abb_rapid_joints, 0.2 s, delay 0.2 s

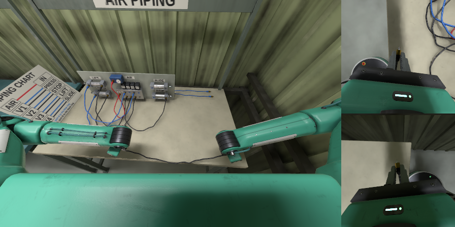R joints 83 52 -127 140 -128 97 -2, 319 -321 92, 7 -49 -87, -99 -16 1, 13. L joints 64 53 -103 137 46 -108 164, 348 293 92, 12 48 -87, 97 -25 0, 13. Torso joints 769. Base. Head 0 53. Camera 129 0 691, 60 0 -80, 0 -100 0
T_ROB_R: MoveAbsJ [83.2,52.1,-127.3,139.8,-128.3,97.5,-2.4], vmax, fine, tool0;
T_ROB_R: g_MoveTo 12.7;
T_ROB_L: MoveAbsJ [63.7,52.7,-102.8,137.0,46.1,-108.4,164.4], vmax, fine, tool0;
T_ROB_L: g_MoveTo 12.7;
Set_torso [768.5];
Set_base [0.0,0.0,0.0];
Set_head [0.1,53.0];

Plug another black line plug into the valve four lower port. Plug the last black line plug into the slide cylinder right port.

T_ROB_R: MoveAbsJ [83.1,52.1,-127.2,139.8,-128.3,97.5,-2.3], vmax, fine, tool0;
T_ROB_R: g_MoveTo 0.0;
T_ROB_L: MoveAbsJ [63.7,52.7,-102.8,137.0,46.0,-108.4,164.4], vmax, fine, tool0;
T_ROB_L: g_MoveTo 0.0;
